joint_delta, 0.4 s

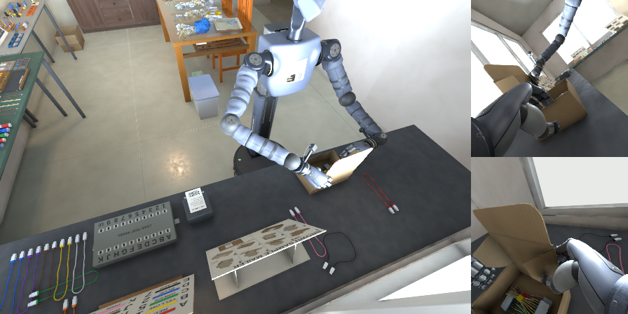R joints 65 43 -85 84 106 -22 25, 607 -72 157, -14 75 -64, 98 18 0, 20, tips 15 28 124, 21 64 125, 4 62 124, -13 58 122, -28 62 110. L joints 26 28 -18 62 113 -86 -97, 509 165 69, 3 -68 -73, 0 73 -68, 41, tips 15 -20 125, 21 -74 126, 4 -77 126, -12 -75 122, -28 -77 109. Torso joints 729. Base. Camera 929 -693 1012, -55 25 -80, 39 92 2

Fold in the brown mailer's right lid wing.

R473516544481544464432542t501477499i500516499m500518501r500522500l501521499 L506493480479470512504484t500500500i500508498m500526494l500500500 T498 B500500500
